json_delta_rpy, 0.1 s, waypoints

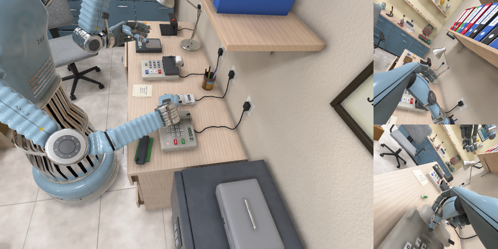R 576 36 88, 25 7 -97, -25 97 0, 34, tips 16 63 127, 25 114 127, 6 113 127, -10 64 58, -22 63 51. L 447 237 330, 97 12 -23, 16 -97 16, 108, tips 16 -23 126, 25 -155 127, 7 -155 127, -11 -156 122, -28 -156 103. Camera 622 -536 759, 5 61 -79, 99 7 11

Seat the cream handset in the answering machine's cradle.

{"right": {"position": {"x": 1.0, "y": -0.7, "z": -5.1}, "rotation": {"roll": -0.2, "pitch": -0.3, "yaw": -0.3}, "grip": 0.18, "thumb": {"thumb_x": 1.1, "thumb_y": 13.4, "thumb_z": -1.8}, "index": {"index_x": -0.8, "index_y": -9.9, "index_z": -0.8}, "middle": {"middle_x": -0.2, "middle_y": -9.4, "middle_z": -2.3}, "ring": {"ring_x": -0.5, "ring_y": 0.6, "ring_z": 0.0}, "little": {"little_x": 0.4, "little_y": -0.9, "little_z": 0.2}}, "left": {"position": {"x": -0.5, "y": -0.4, "z": 0.7}, "rotation": {"roll": 0.0, "pitch": -0.1, "yaw": 0.0}}}
